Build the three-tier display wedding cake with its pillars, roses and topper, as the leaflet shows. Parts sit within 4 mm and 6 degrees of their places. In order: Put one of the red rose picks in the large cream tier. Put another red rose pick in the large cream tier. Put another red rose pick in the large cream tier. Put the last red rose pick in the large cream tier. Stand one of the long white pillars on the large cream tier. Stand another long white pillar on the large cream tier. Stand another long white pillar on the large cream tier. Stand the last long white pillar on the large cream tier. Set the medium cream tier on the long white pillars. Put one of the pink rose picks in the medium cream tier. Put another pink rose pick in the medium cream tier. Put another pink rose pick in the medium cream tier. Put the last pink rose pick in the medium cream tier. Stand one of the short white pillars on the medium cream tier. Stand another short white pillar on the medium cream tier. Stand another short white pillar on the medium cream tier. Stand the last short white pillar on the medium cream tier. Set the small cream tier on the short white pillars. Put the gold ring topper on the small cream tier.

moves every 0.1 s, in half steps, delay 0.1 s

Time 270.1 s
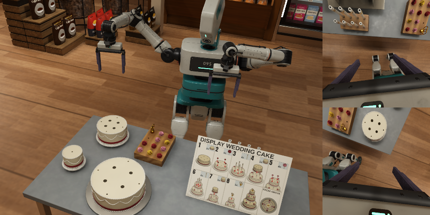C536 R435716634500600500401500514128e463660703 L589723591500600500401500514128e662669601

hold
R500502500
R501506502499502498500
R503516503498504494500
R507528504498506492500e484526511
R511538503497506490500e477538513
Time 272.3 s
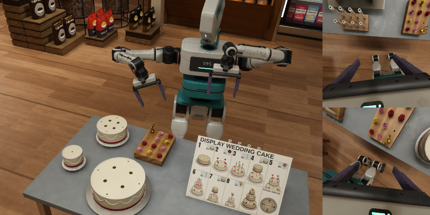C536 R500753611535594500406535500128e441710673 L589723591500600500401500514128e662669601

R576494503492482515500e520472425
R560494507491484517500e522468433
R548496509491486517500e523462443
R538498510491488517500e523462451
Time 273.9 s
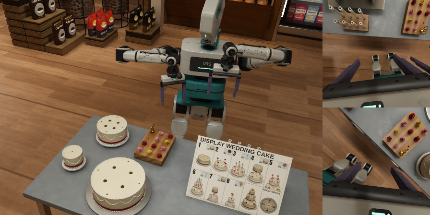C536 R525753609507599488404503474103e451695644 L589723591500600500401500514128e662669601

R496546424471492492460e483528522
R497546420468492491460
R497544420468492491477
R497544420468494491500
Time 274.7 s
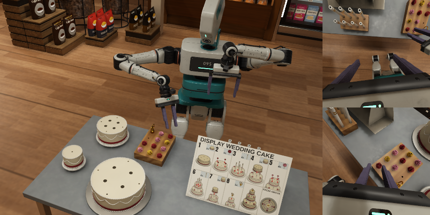C536 R523773576522584450407502463042e446710651 L589723591500600500401500514128e662669601

R499510482
R500502494496500499500
hold
hold
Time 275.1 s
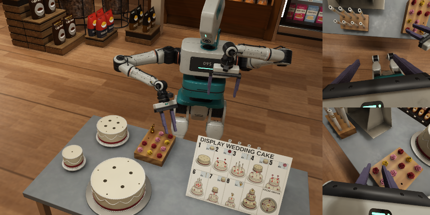C536 R523776571525579444408501461042e446712653 L589723591500600500401500514128e662669601

R498504501
R498512501501500502500
R498522501
R500530500
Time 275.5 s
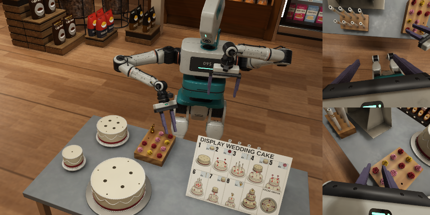C536 R523777571524579444408500461042e446713653 L589723591500600500401500514128e662669601

R500532500
R500528500
R500518500
hold
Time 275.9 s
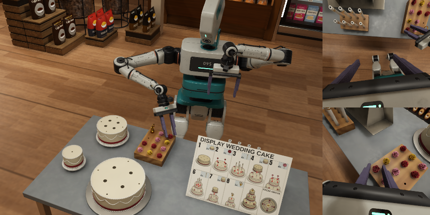C536 R523783571524579444408500461042e446715652 L589723591500600500401500514128e662669601

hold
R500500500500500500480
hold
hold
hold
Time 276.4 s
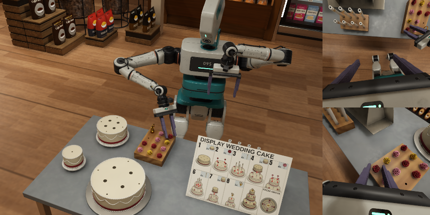C536 R523784571524579444408500461032e446716652 L589723591500600500401500514128e662669601

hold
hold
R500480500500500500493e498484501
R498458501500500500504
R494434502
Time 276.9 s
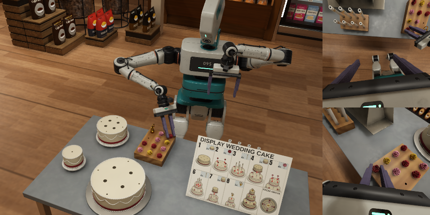C536 R523782571524579444408500461027e446714652 L589723591500600500401500514128e662669601

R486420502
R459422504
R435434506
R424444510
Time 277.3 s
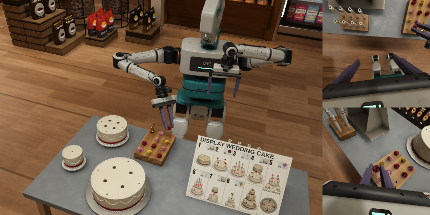C536 R518767572524579444408500461028e444709658 L589723591500600500401500514128e662669601

R426450509
R443462504
R461474503
R480488502
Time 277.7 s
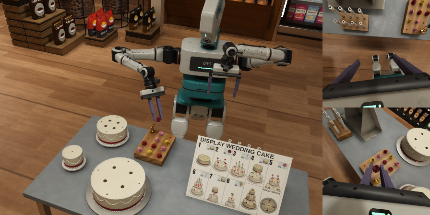C536 R503756574524579444408500461027e441707672 L589723591500600500401500514128e662669601

hold
hold
hold
R500498500
R500490500e501488502 L500490500e499494498
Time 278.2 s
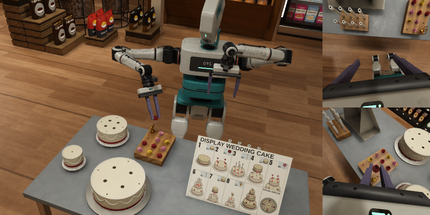C536 R500754574524579444408500461027e441707674 L589723591500600500401500514128e662669601

R500474500e501472502 L500474500e499478498
R500460500e500460500 L500458500e500462500
R500452500e500456500 L500450500e498456501
R500450500e500458500 L500450500e498456501
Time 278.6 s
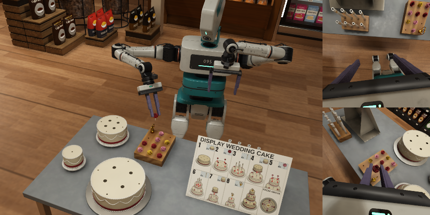C536 R500748574524579444408500461027e441701674 L589718591500600500401500514128e662664601

R500456500e500460500 L500458500e500458500
R500470500e501460502 L500470500e502462499
R500486500e501474502 L500486500e503478497
hold
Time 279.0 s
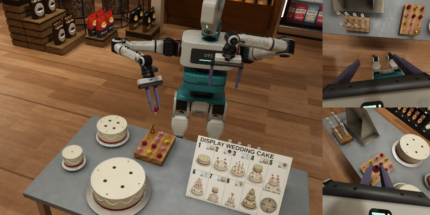C536 R500739574524579444408500461027e441692674 L589708591500600500401500514128e662655601

hold
hold
hold
hold
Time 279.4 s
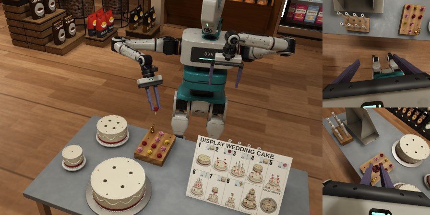C536 R500739575524579444408500461027e441691674 L589708591500600500401500514128e662654601

B507500507
B521500519
R501502496500500500500 B536501532
R504504491 L502504491 B548502542
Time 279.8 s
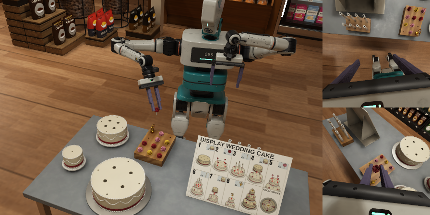C536 R503738570525579444409500458027e441691667 L591707589500600500401500511128e664654599

B554502547
B555502548
B551502545
B541502537
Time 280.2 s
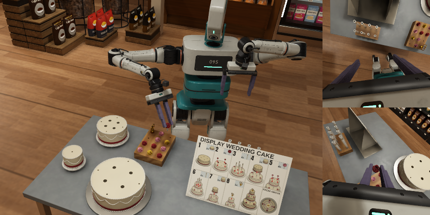C536 R518739536533579448416500446027e443691624 L602708567500600500400500498128e673654589

B528501526
B513501512
R495496506
hold
